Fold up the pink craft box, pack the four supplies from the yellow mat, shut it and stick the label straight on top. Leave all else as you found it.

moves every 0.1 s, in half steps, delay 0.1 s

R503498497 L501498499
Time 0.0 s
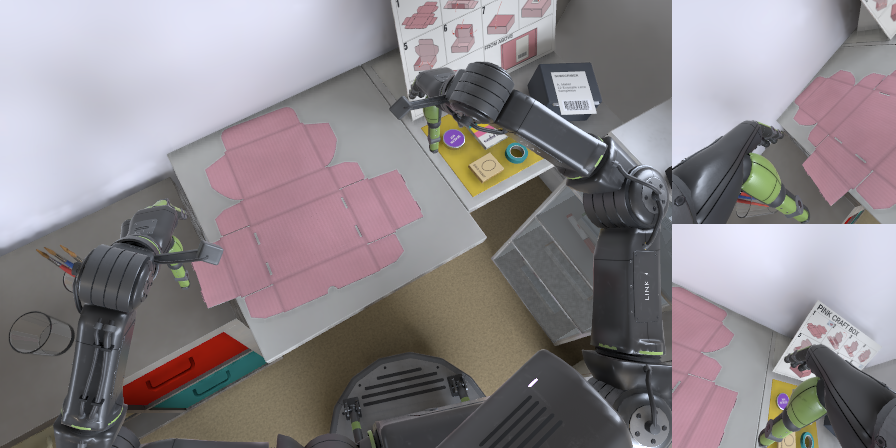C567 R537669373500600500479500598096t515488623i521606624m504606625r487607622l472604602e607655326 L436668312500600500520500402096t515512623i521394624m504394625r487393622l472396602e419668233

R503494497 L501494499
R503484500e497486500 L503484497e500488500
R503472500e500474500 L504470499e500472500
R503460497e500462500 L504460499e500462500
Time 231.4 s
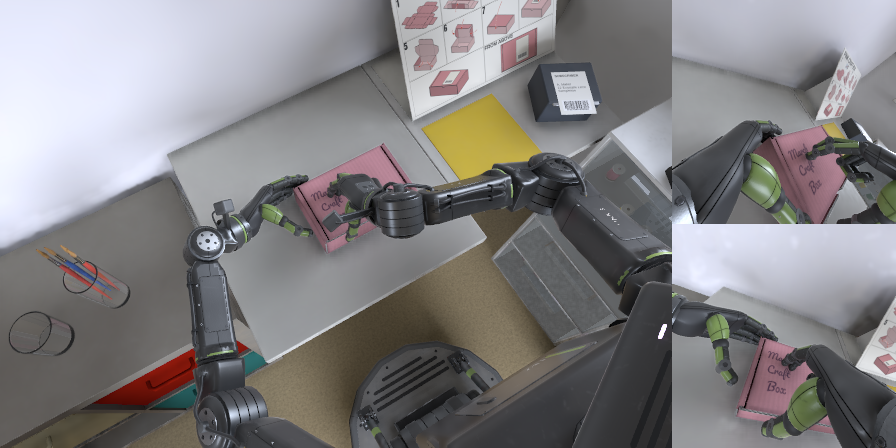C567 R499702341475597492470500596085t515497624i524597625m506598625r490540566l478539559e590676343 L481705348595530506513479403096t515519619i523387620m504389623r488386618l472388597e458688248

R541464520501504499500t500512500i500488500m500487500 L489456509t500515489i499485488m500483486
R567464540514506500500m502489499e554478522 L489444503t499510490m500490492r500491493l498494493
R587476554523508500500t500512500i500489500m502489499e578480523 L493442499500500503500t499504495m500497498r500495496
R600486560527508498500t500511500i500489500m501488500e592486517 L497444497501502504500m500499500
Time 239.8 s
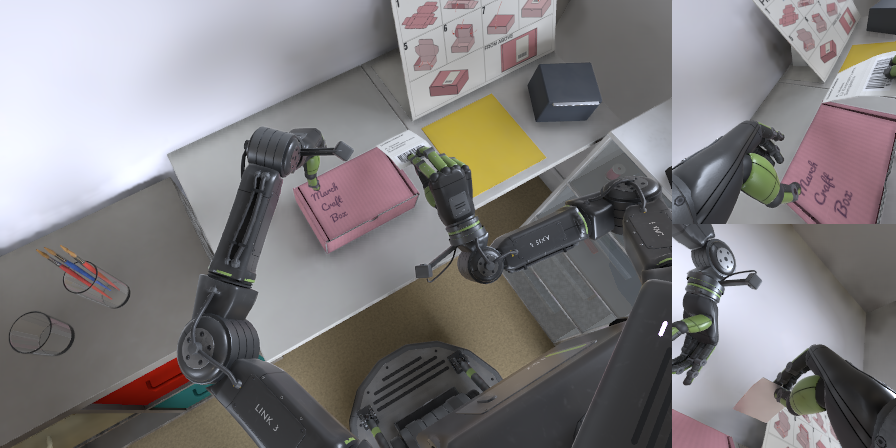C567 R532681359457526586488403523000t515541624i523551626m506553624r490543556l478542551e628687338 L488693361516598488491490401053t515485625i521398625m504436625r487436622l472393600e457660271

R430502469501494501500e431518494 Lt500497500m500505500r500505500
R434502470503494500500e436514494 Lt500496500m500505500r500505500
R460500481 Lm500505500r500505500
R487498493500498500500 Lt500496500m500505500r500505500
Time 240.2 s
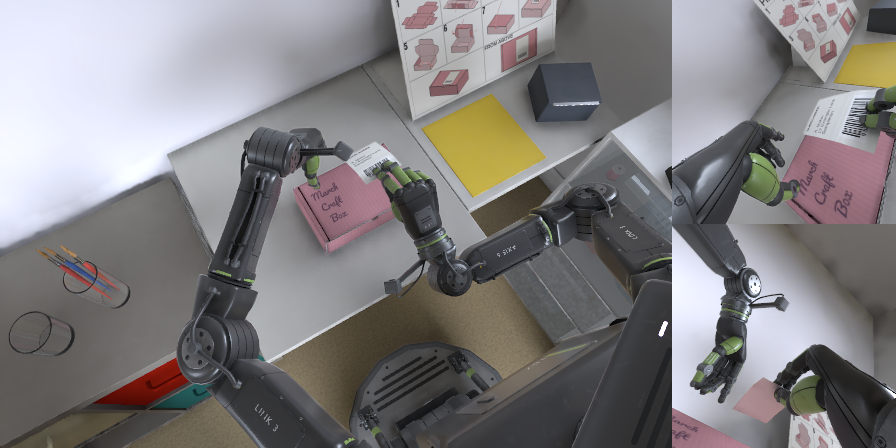C567 R516682352453524585488403521000t515541624i523551626m506553624r490543556l478542551e613692337 L488693361516598488491490401046t515481625i521398625m504443626r487442622l472393600e457660271

Lt500496500m500505500r500505500
R504498499 Lt500496500m500504500
Lt500496500
Lt500496500
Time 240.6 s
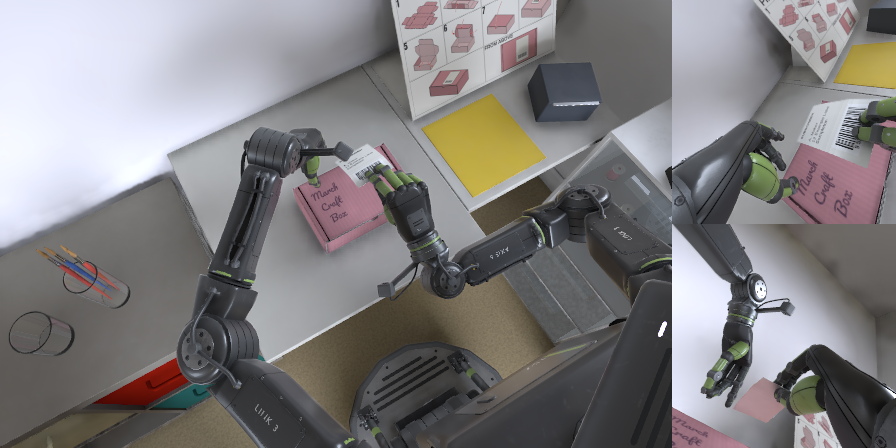C567 R515682351452524584488403521000t515541624i523551626m506553624r490543556l478542551e612692336 L488693361516598488491490401038t515476625i521398625m504449626r487448622l472393600e457660271

Lt500495500
R504500499 Lt500495500
Lt500495500
Lt500496500
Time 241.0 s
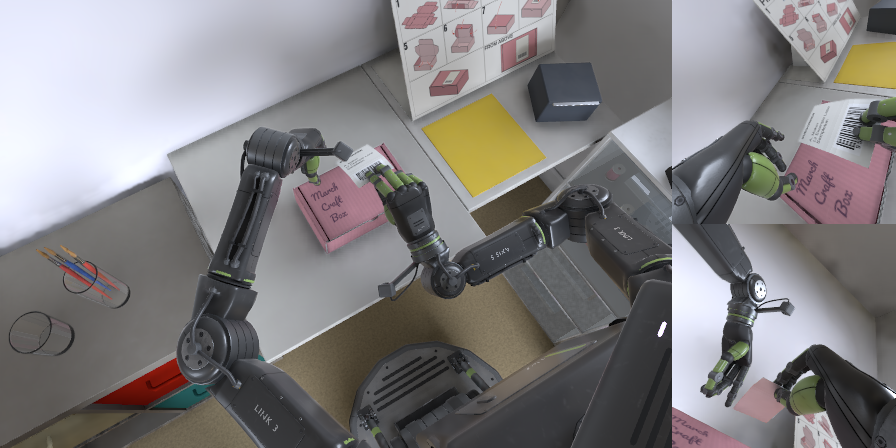C567 R515683351452524584488403521000t515541624i523551626m506553624r490543556l478542551e612692336 L488693361516598488491490401032t515471625i521398625m504449626r487449622l472393600e457660271

Lt500496500
Lt500496500
Lt500496500
Lt500496500
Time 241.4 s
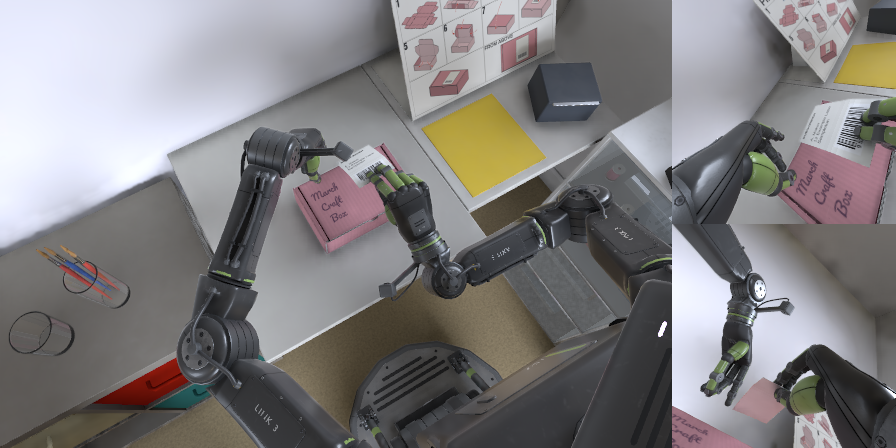C567 R515683351452524584488403521000t515541624i523551626m506553624r490543556l478542551e612692336 L488693361516598488491490401028t515467625i521398625m504449626r487449622l472393600e457660271

Lt500495500
hold
Rt500508497i499493497m500497499 Lt500495500
Li500499500r500498500
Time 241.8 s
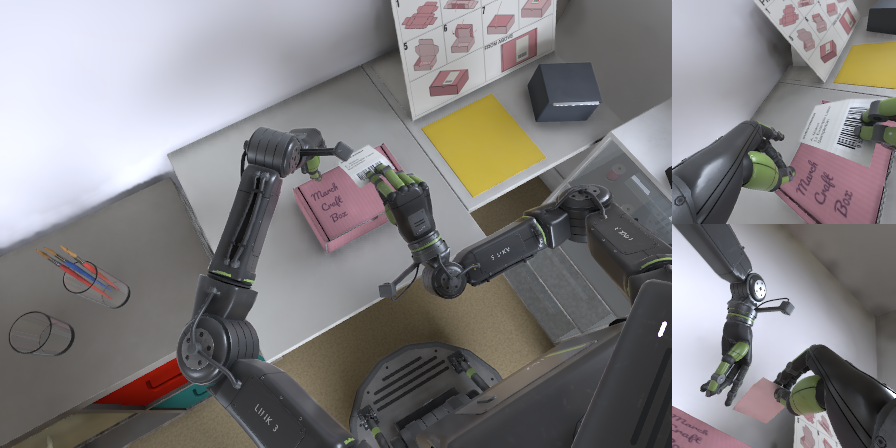C567 R515683351452524584488403521000t515541624i523551626m506553624r490543556l478542551e612692336 L488693361516598488491490401023t515461625i521398625m504449626r487449622l472393600e457660271

Lt500495498i500502501m500501499r500481500
Lt500498499i500501500m500500499r500489501l500503502
Li500503500r500504500l500504503
Lr500506500
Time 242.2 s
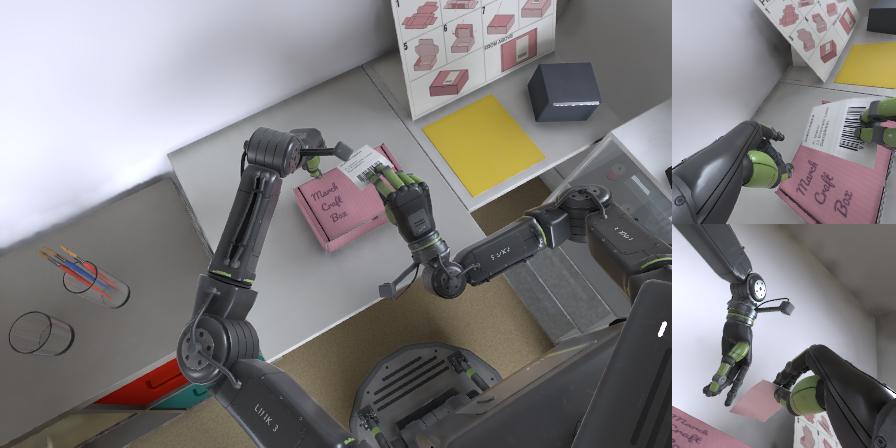C567 R515683351452524584488403521000t515541624i524550625m506554625r490543556l478542551e612692336 L488693361516598488491490401017t516457624i520401626m504449625r487436622l472395601e457660271

Lt499499500r500508499
Lm500501500r500505499l500502501
Li501496498l500503502
Ri498495498m499495498 Lt500501500i501496498
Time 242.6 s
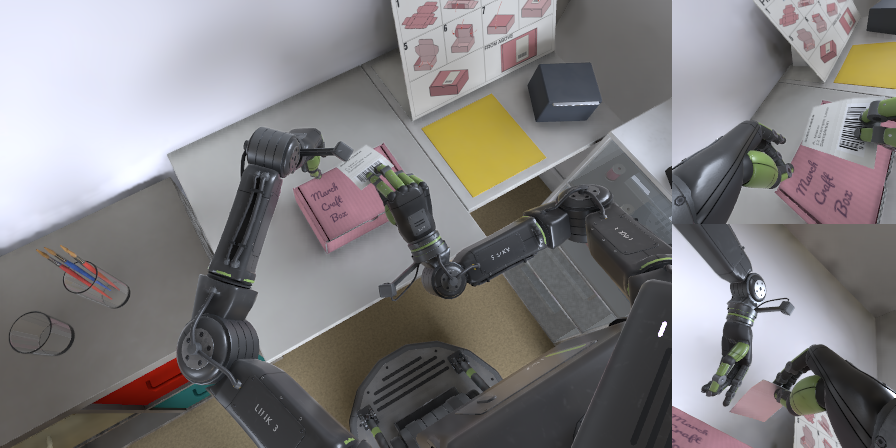C567 R515683351452524584488403521000t515541624i524550625m506554625r490543556l478542551e612692336 L488693361516598488491490401015t515457624i520405627m504449625r487446622l472397603e457660271

Lt500497499i501494499r500480500l501510505
Lt501493497i500496499m500501499l501521505
Lt501489496i500499500m500502499l501524504
Lm500503499l500518501
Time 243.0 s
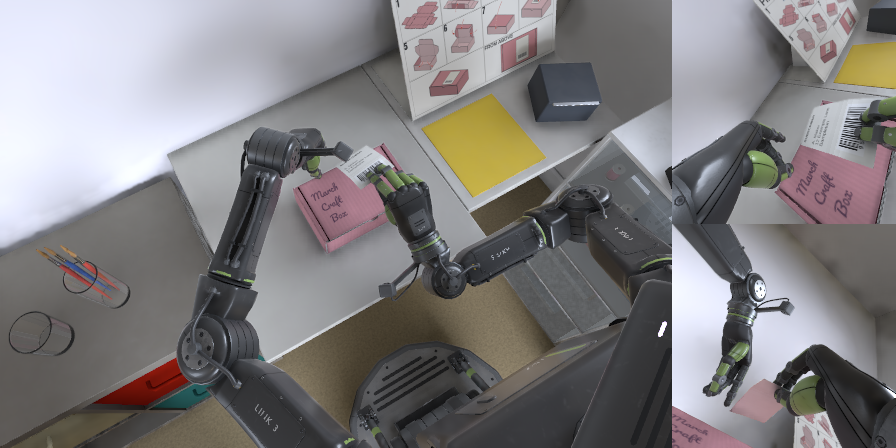C567 R515683351452524584488403521000t514541624i524550625m506553625r490543556l478542551e612692336 L488693361516598488491490401015t516455623i521401626m504449625r487431622l472414609e457660271

Lt500497499i500501500m500502499
Lt499504501i500497499m500501499l500502500
Lt499503501i500497499
Lt499503501i500495498
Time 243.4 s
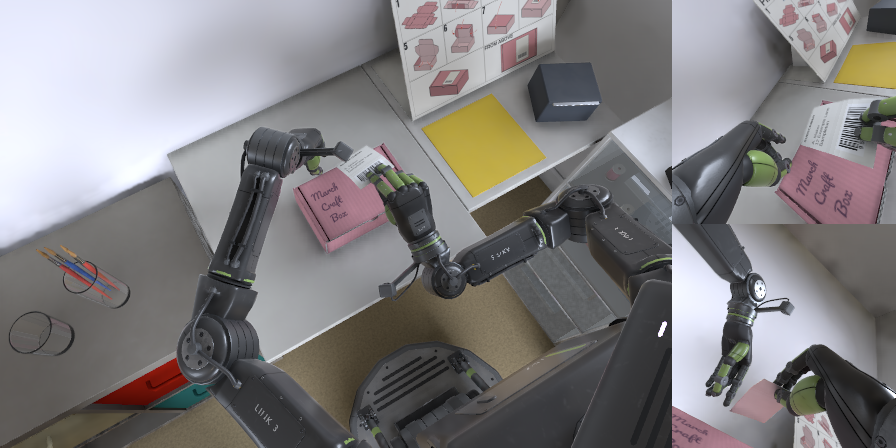C567 R515683351452524584488403521000t514541624i524550625m506553625r490543556l478542551e612692336 L488693361516598488491490401009t517451622i521404627m504450624r487428622l472426609e457660271

hold
Lm500500501
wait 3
Lt499498499i500498499m500501499
Lt499494498i500499500
Lt499502501i500495499m500499500
hold
hold
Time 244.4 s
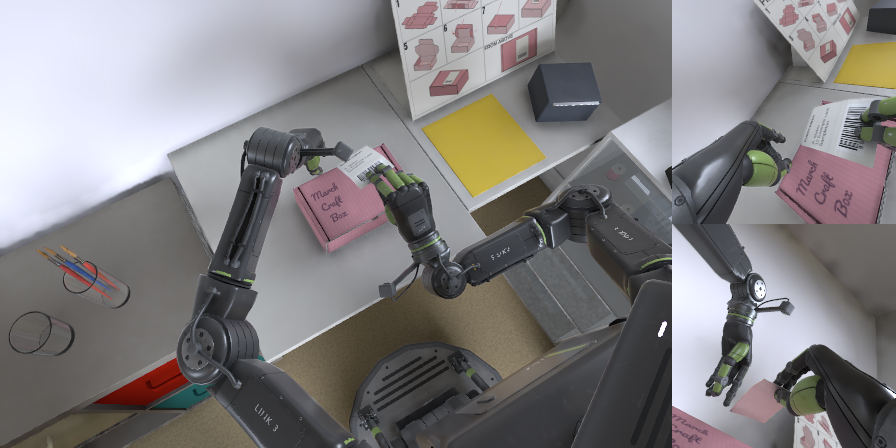C567 R515683351452524584488403521000t514541624i524550625m506553625r490543556l478542551e612692336 L488693361516598488491490401010t517451622i521402627m504450625r487428622l472426609e457660271

hold
Lt499501500i500499500m500501500
Lt499496499i500502501m500502499
Lt499497499i500502500m500501499
Lt499502501i500499500m500499500
Rt502508497m500495497
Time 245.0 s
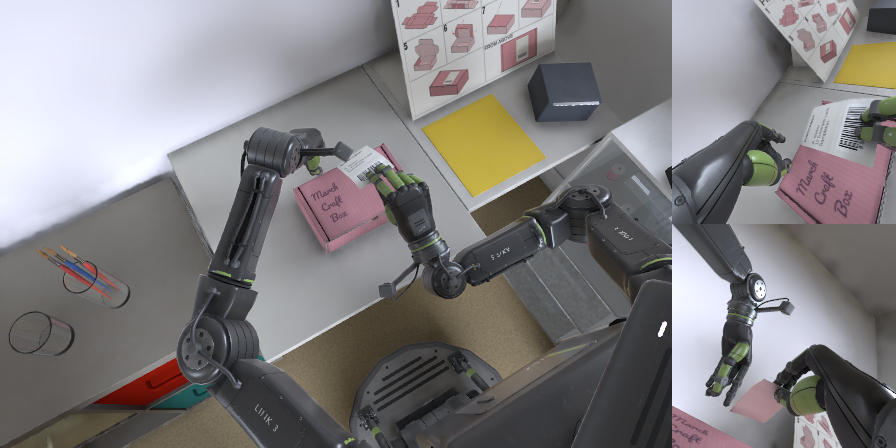C567 R515683351452524584488403521000t514541624i524550625m506553625r490543556l478542551e612692336 L488693361516598488491490401008t517450622i521404627m504450625r487428622l472426609e457660271

hold
hold
hold
hold
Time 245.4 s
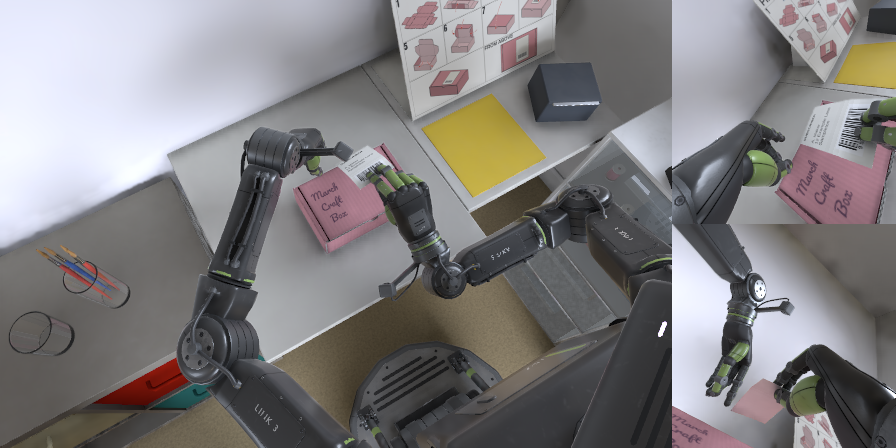C567 R515683351452524584488403521000t515540624i524550625m506553624r490543556l478542551e612692336 L488693361516598488491490401012t517452623i521400626m504450625r487428622l472426609e457660271

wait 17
Lt499503501
Lt498513503i500497499m500494502r500498500
Lt498528505i500496499m499480504r500490502l500495500
Lt496548502i500494498m499460503r500482502l500488499
Lt500545499m500453499r501476502l500478496
Lt501535495m501465497r501481499l500478495
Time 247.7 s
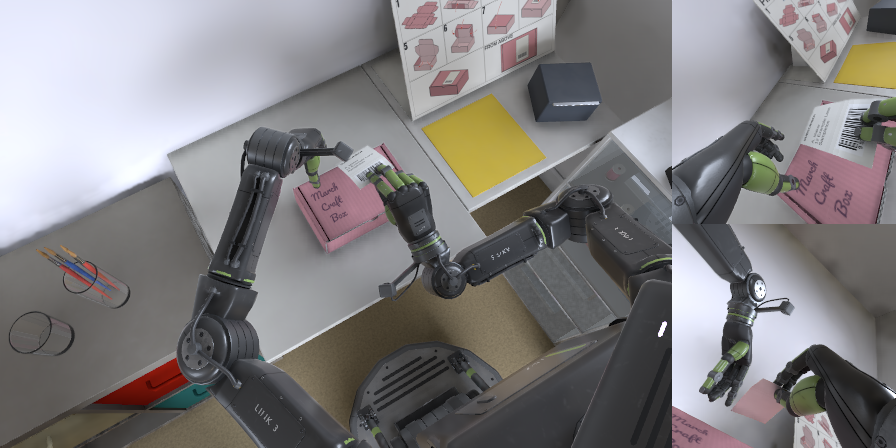C567 R515683351452524584488403521000t515540624i524550625m506553624r490543556l478542551e612692336 L488693361516598488491490401075t513494627i521395625m503413629r487411624l472414609e457660271

Lr500485498l500484495
Lm500492498r500490498
Ll500496498
Lt500501500
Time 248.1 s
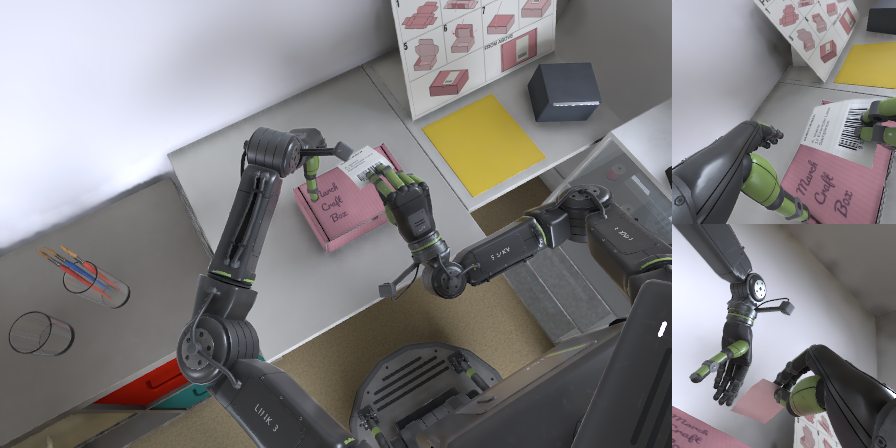C567 R515683351452524584488403521000t515540624i524550625m506553624r490543556l478542551e612692336 L488693361516598488491490401096t515511623i521394624m504395626r488395622l472398604e457660271

Lt500496501i500503501m500502500r500501499l500502501
Lt500489502i500509501m500505500r500504500
Lt500491501
Lt500493500m500505500r500505500
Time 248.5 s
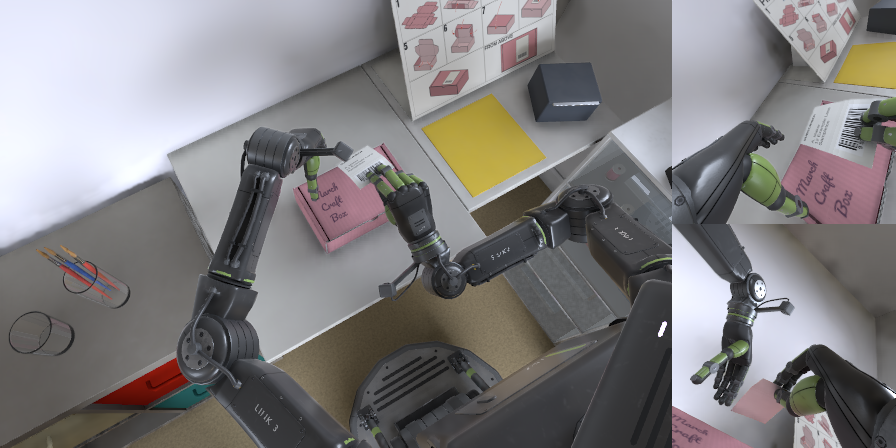C567 R515683351452524584488403521000t515540624i524550625m506553624r490543556l478542551e612692336 L488693361516598488491490401091t515505624i521401626m504397625r488396622l472399604e457660271

Lt500495500i500505500m500505500r500504500
Lt500494500i500505500m500505500r500504500
Lt500494500i500505500m500505500r500504500l500497499
Lt500494500i500505500m500505500r500504500
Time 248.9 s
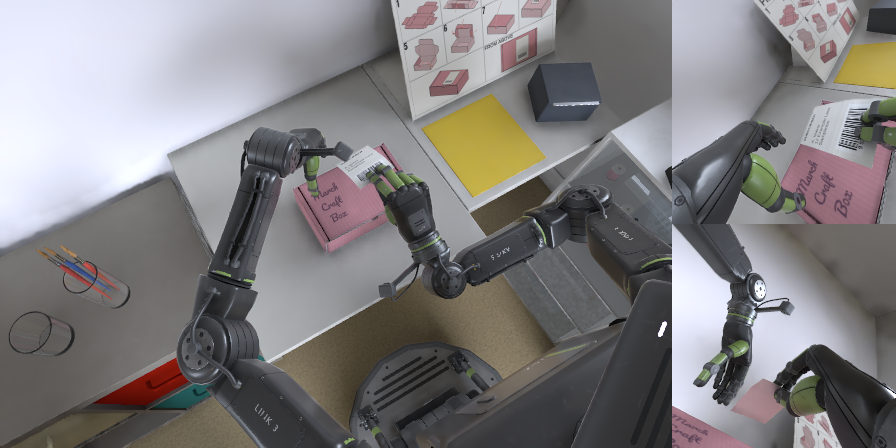C567 R515683351452524584488403521000t515540624i524550625m506553624r490543556l478542551e612692336 L488693361516598488491490401078t515498624i521407625m504403625r488401622l472399604e457660271

Lt500494500i500505500m500505500r500504500
Lt500494500i500505500m500505500r500504500
Li500505500m500505500r500504500
Lt500496500i500505500m500505500r500504500
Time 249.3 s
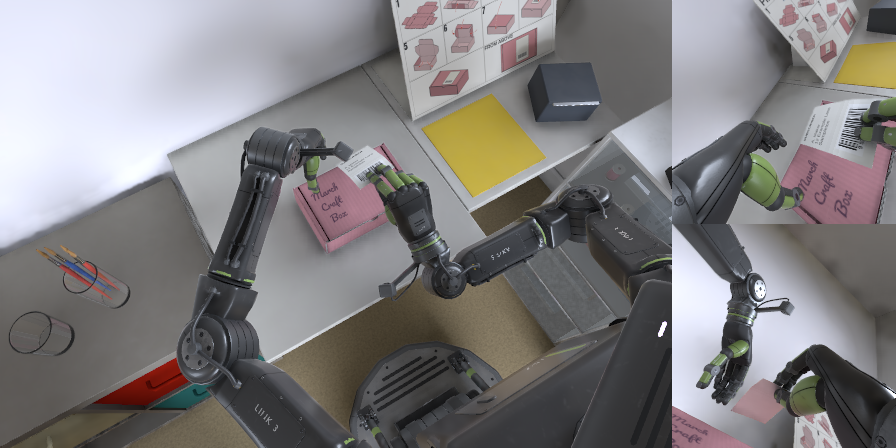C567 R515683351452524584488403521000t515540624i524550625m506553624r490543556l478542551e612692336 L488693361516598488491490401065t515491624i521413625m504409625r488407622l472398604e457660271

Lt500496500i500505500m500505500r500505500
Lt500496500i500505500m500505500r500505500
Li500505500m500505500r500505500
Lt500497500i500505500m500505500r500505500
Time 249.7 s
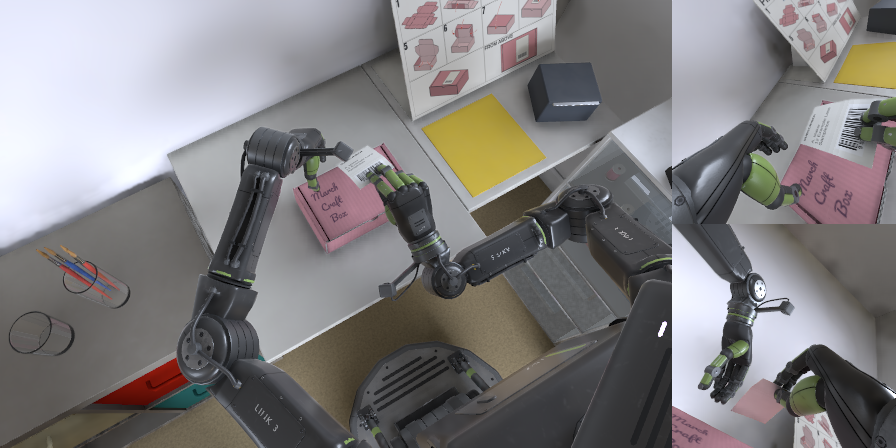C567 R515683351452524584488403521000t515540624i524550625m506553624r490543556l478542551e612692336 L488693361516598488491490401053t515486624i521420625m504416625r488413622l472398604e457660271

Lt500497500i500505500m500505500r500505500
Li500505500m500505500r500505500
Lt500503500i500505500m500505500r500505500
Li501505500m500505500r500505500
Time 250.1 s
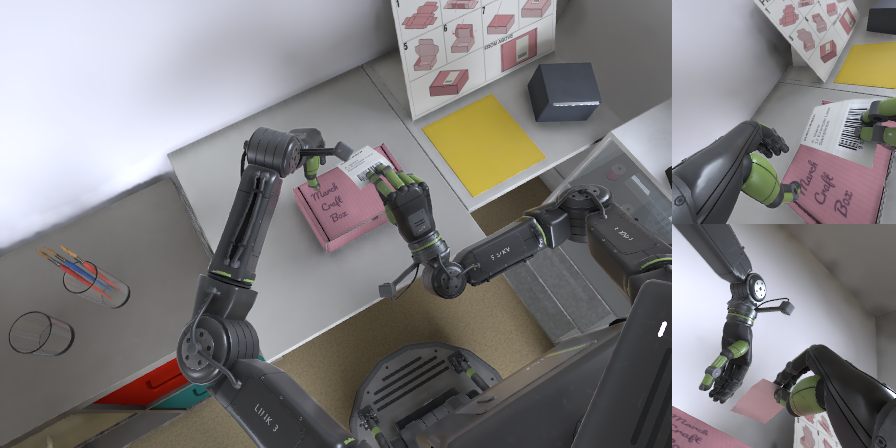C567 R515683351452524584488403521000t515540624i524550625m506553624r490543556l478542551e612692336 L488693361516598488491490401045t515484624i520426625m504422625r488419622l472398604e457660271

Li501505500m500505500r500505500
Li500505500m500505500r500505500
Li500505500m500505500r500505500
Li500505500m500505500r500505500
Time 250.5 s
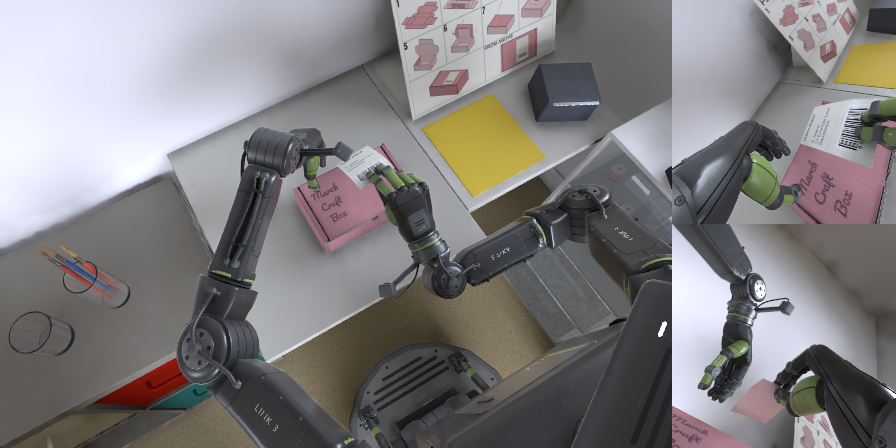C567 R515683351452524584488403521000t515540624i524550625m506553624r490543556l478542551e612692336 L488693361516598488491490401043t515488624i521432625m504427625r488424622l472398604e457660271

Li500505500m500505500r500505500
Li500505500m500505500r500505500
Li500505500m500505500r500505500
Li500505500m500505500r499505500
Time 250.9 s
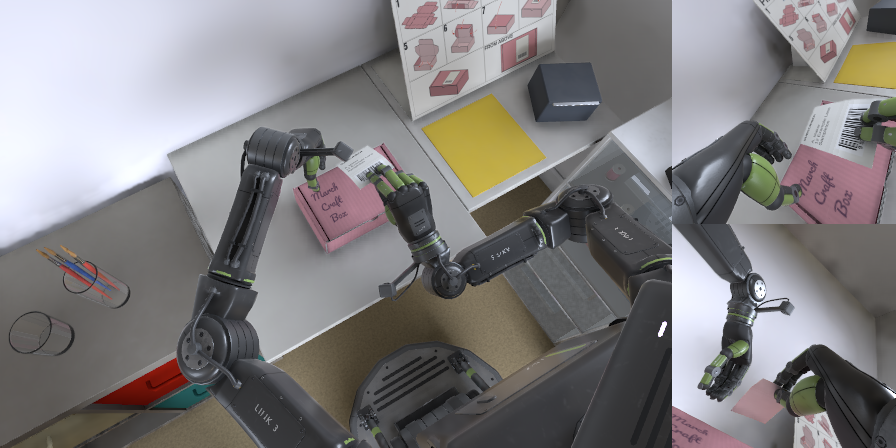C567 R515683351452524584488403521000t515540624i524550625m506553624r490543556l478542551e612692336 L488693361516598488491490401037t515488624i521438625m504433625r488430622l472398604e457660271

Li500505500m500505500r499505500
Li500505500m500505500r500505500
Li500505500m500505500r500506500
Li500506500m500505500r500506500
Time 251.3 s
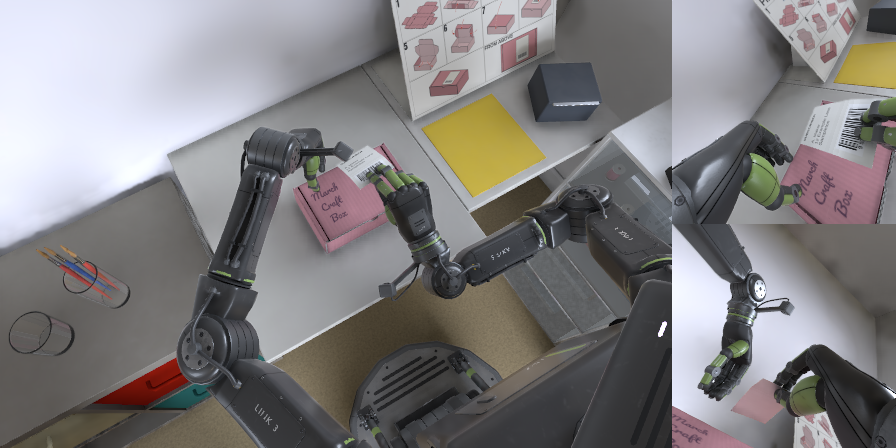C567 R515683351452524584488403521000t515540624i524550625m506553624r490543556l478542551e612692336 L488693361516598488491490401031t515488624i521444626m504440625r488437622l472398604e457660271

Li500505500m500505500r500506500
Lm500505500r500506500
Lm500505500r500506500
Lt500496500i500502500m500501500r500506500l500501500
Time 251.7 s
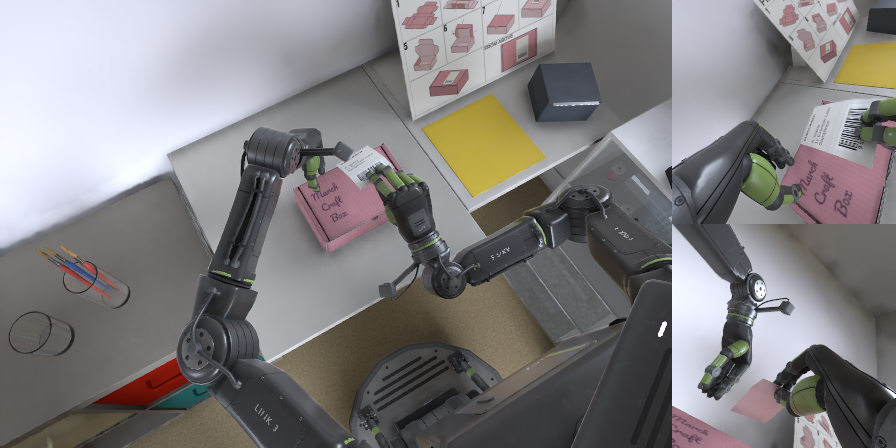C567 R515683351452524584488403521000t515540624i524550625m506553624r490543556l478542551e612692336 L488693361516598488491490401025t515488624i521449626m504446625r487445622l472398604e457660271

Lt500491500i500503499m500501499
Li500501500m500503500l500505502
Lt499493500m500503500l500505503
Lt499494500l500506502
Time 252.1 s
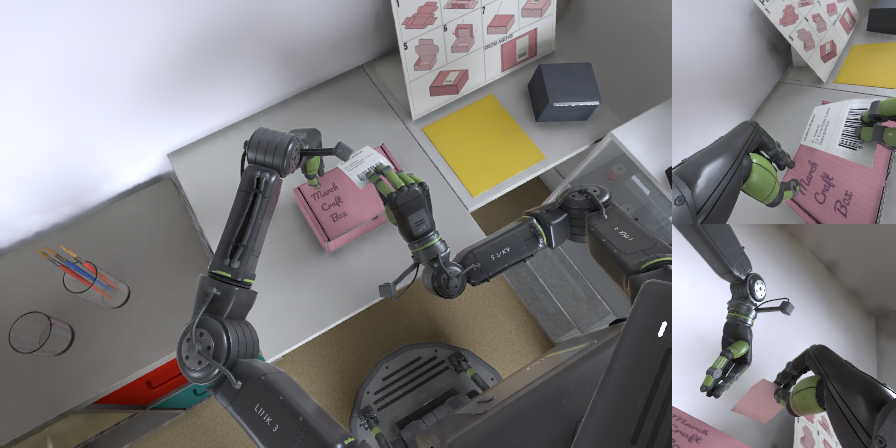C567 R515683351452524584488403521000t515540624i524550625m506553624r490543556l478542551e612692336 L488693361516598488491490401015t516480624i521453625m504448625r488449622l473404607e457660271

Lt500494500l500505502
Lt500494500i500499500l500505502
Lt500494500l500508501
Lt500494500l500505500
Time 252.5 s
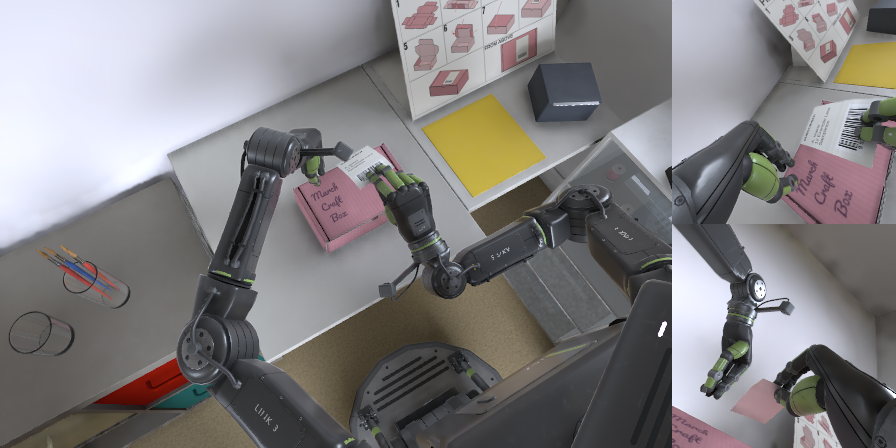C567 R515683351452524584488403521000t515540624i524550625m506553624r490543556l478542551e612692336 L488693361516598488491490401006t515473624i521453625m504449625r488449622l472412610e457660271

Lt500494500l500503500
Lt500494500l500504500
Lt500495500l500505500
Lt500495500
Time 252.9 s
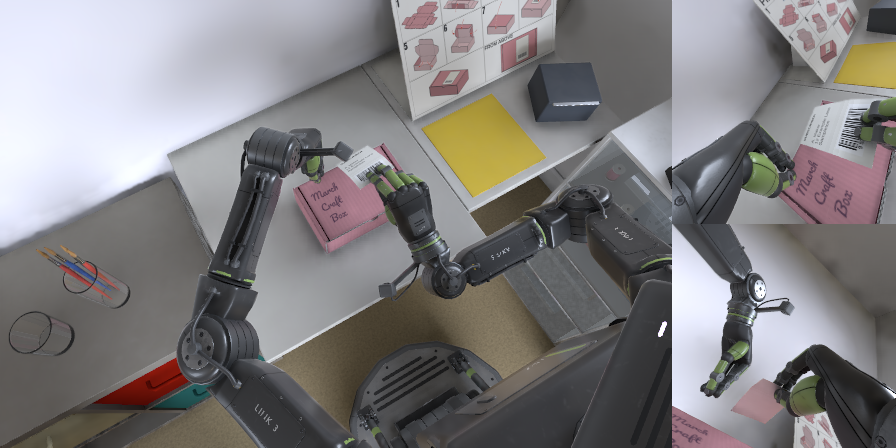C567 R515683351452524584488403521000t515540624i524550625m506553624r490543556l478542551e612692336 L488693361516598488491490401000t515466625i521454624m504449625r488449622l473419609e457660271

Lt500494500l500504500
Lt500494500l500505500
Lt500493500l500505500
Lt500496499i500498501l500508500
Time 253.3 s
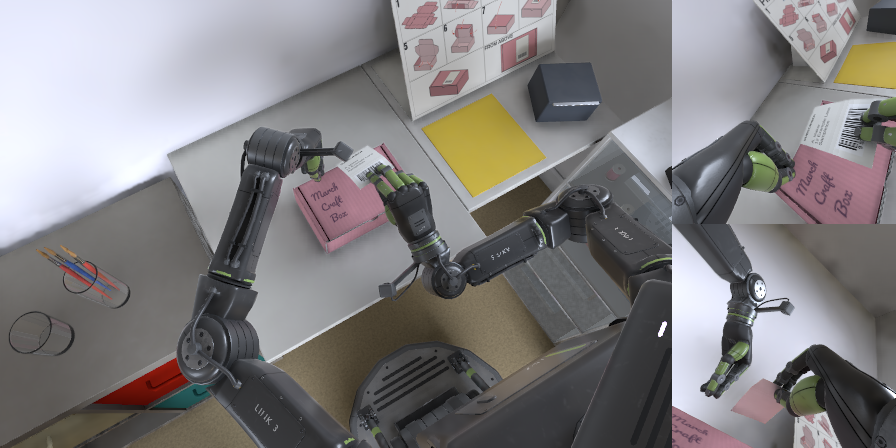C567 R515683351452524584488403521000t515540624i524550625m506553624r490543556l478542551e612692336 L488693361516598488491490401000t515463625i521452625m504449625r488449622l472423609e457660271

Lt501495498i500499500m500501500l500518500
Ll500521500
Lt501495498i500501499
Lt501494498
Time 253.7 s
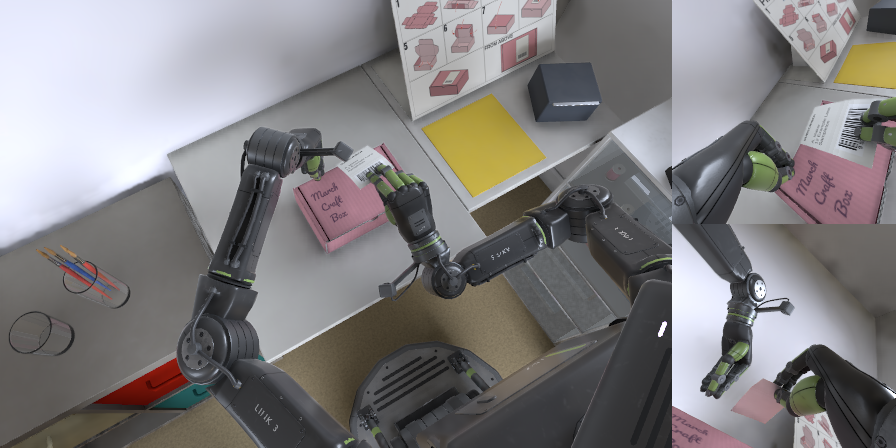C567 R515683351452524584488403521000t515540624i524550625m506553624r490543556l478542551e612692336 L488693361516598488491490401000t515462625i521452625m504450625r488449622l472443610e457660271

hold
hold
R501508499497502503500
R503520497496504507500 Lt501495499
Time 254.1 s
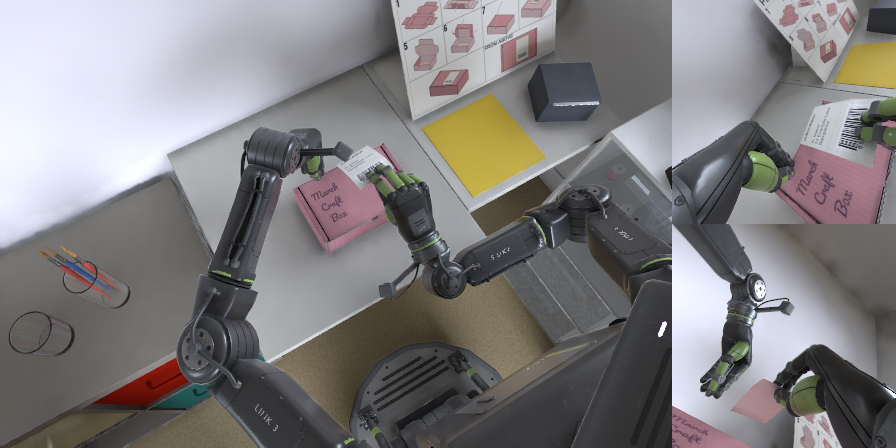C567 R515683351452524584488403521000t515540624i524550625m506553624r490543556l478542551e612692336 L488693361516598488491490401000t514461624i521452625m504450625r488449622l472447609e457660271

R503524497496504510500
R501524496494504509500 Li500499500
R501520496496502507500 Lt501496498
R503518497 L504498499
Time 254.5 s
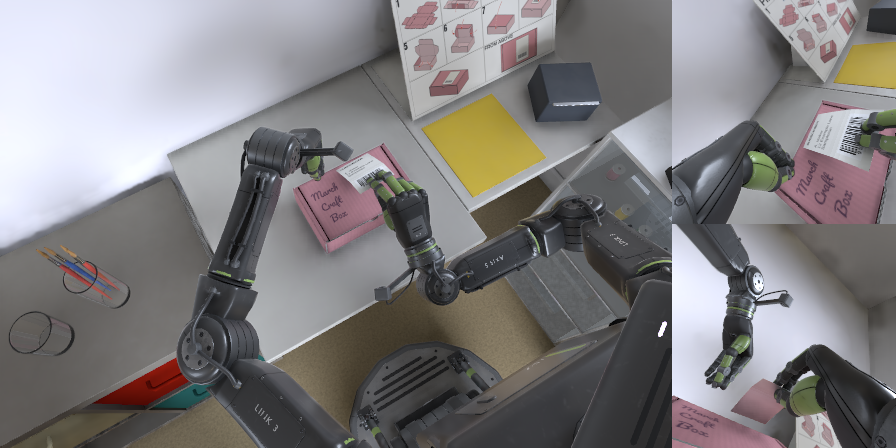C567 R515688351453525585495403525000t515540624i524550625m506553624r490543556l478542551e611696333 L488693361516598488491490401000t514461625i521452625m504450625r488449622l472447609e457660271

R503518497499500501500 L513498501
R503516497497502500500 L526500502
R504514496493500496500 L533504504
R504514493490500493500 L538506504
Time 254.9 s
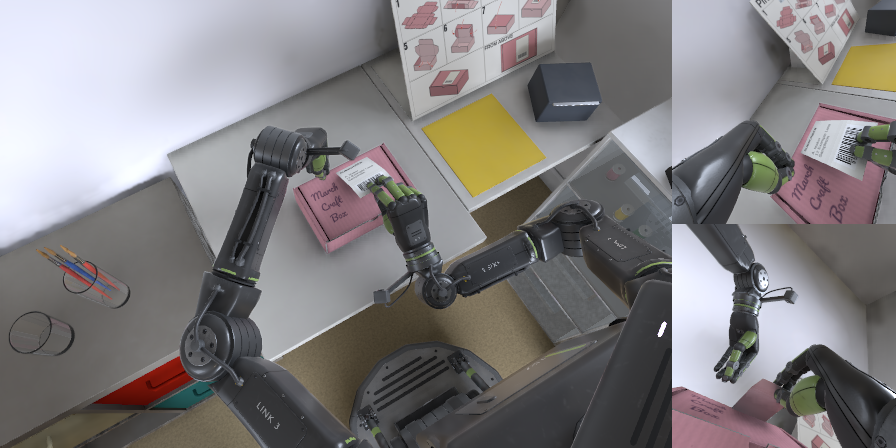C567 R516693350453527584495404528000t515540624i524550625m506553624r490543556l478542551e611698331 L492694362516598488491489401000t514462624i521452625m504450625r488449622l472447609e459661272

R506514491487500493500e500500500 L540506505
R506516491487500493500 L537506508t500495499
R504516493487500493500 L534508508
R504516493487500493500 L530510507i501498500
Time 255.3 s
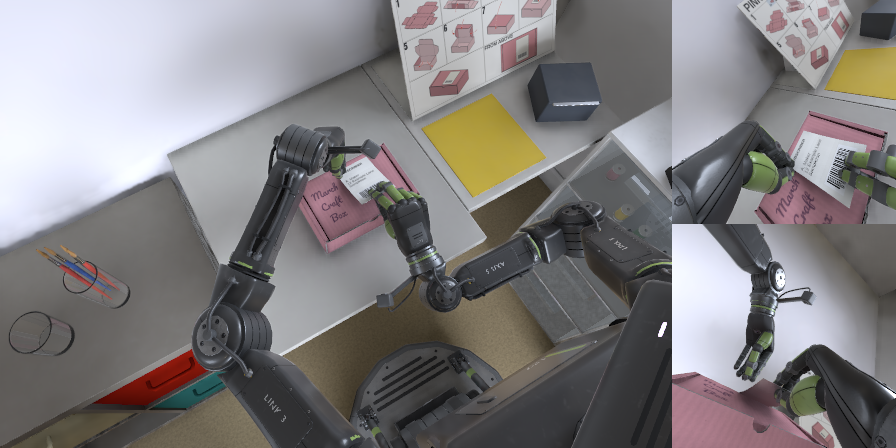C567 R516697349455536581490407536000t515540624i524550625m506553624r490543556l478542551e612698331 L500696363516598488491489401000t514462624i521452625m504450625r488449622l472447609e462661275

R503514494489500492500 L528510508
R503512494490500493500 L527510507
L521512504
R501500499497500500500 L513514501
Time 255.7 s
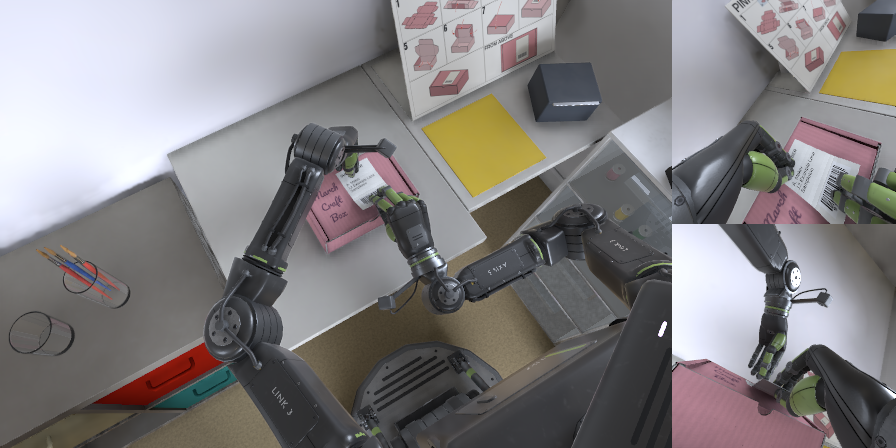C567 R517701348457545578486411544000t515540624i524550625m506553624r490543556l478542551e612699330 L506699365516598488491489401000t514461624i521452625m504450625r488449622l472447609e465663278

L508514500
L507516498
L506516497
L506516497
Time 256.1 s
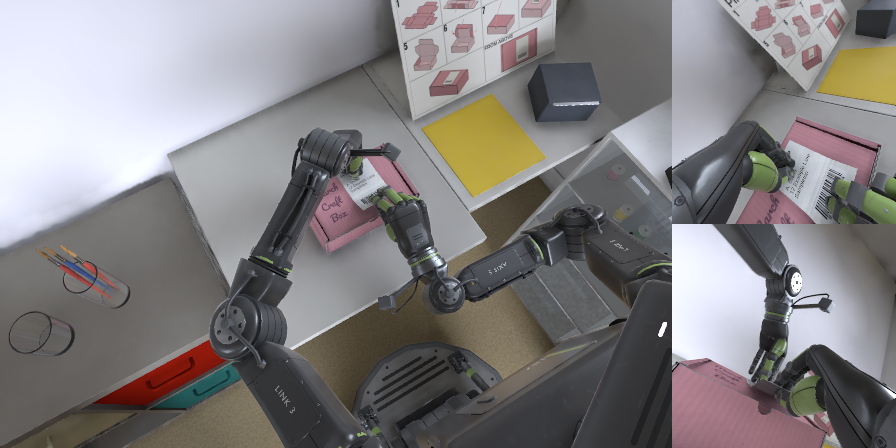C567 R517701348457546578486411544000t515540624i524550625m506553624r490543556l478542551e613699330 L507702366516598489491490401000t514461624i521452625m504452624r488450621l472447609e466665278

Lm500499500
Li500498500
L501512496i500498500
Li500498500
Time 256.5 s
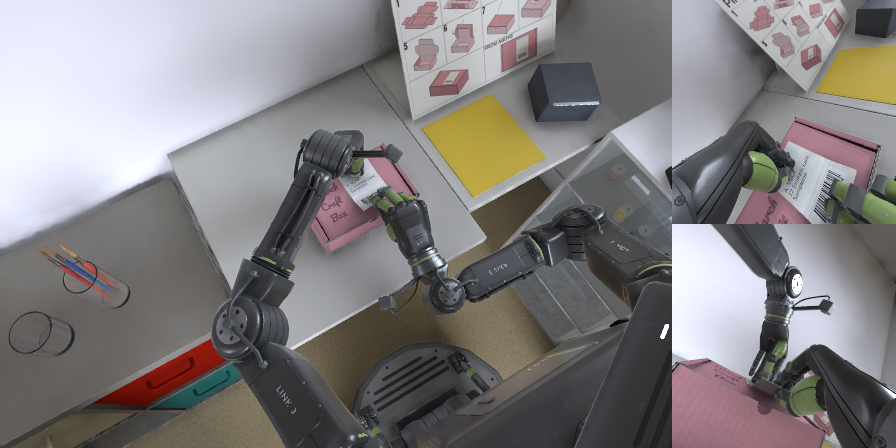C567 R517701348457546578486411544000t515540624i524550625m506553624r490543556l478542551e613699330 L508703366516598489491490401000t514462624i521452625m504453623r488452620l472447609e467665278

Lt501494498i500499500m500498502
Lt502489496i500502499m500499501
Ri498494497m500497498 Lt502488496i500503498
R500498500 Lt502488496m500499501
hold
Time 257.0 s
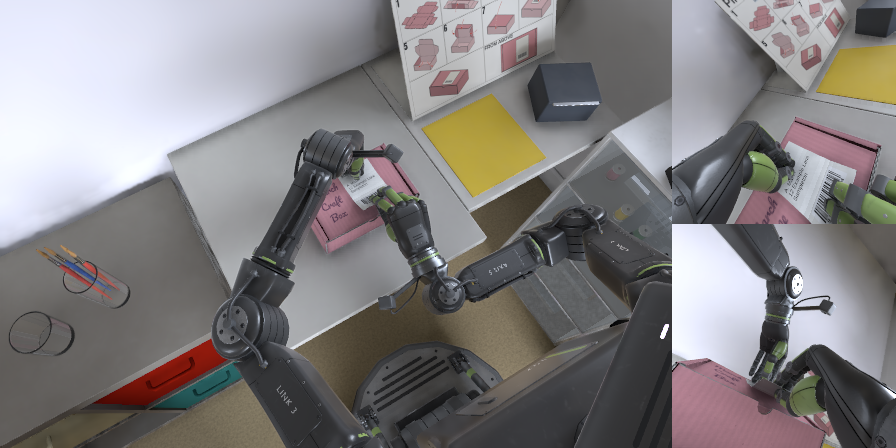C567 R517701348457546578486411544000t515540624i523551625m506553624r490543556l478542551e613699330 L508703366516598489491490401000t514461624i522453625m504453623r488452620l472447609e467665278

Lt502488496i499503498
hold
hold
R500492500t500504499i499497499m500498499
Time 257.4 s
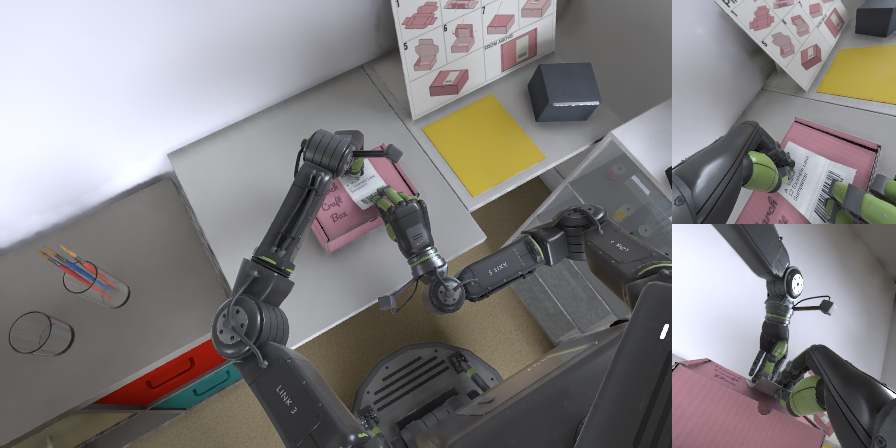C567 R517700348457546578486411544000t515541624i523551625m506553624r490543556l478542551e613699330 L508703366516598489491490401000t514461624i521453624m504453623r488452620l472447609e467665278

R500486500t500499500i500499500m500499500
R499488499t500498500i500502500m500502500
Rt500496500i500504500m500505500
Rt500491500i502515501m500509500r500499502l500499501
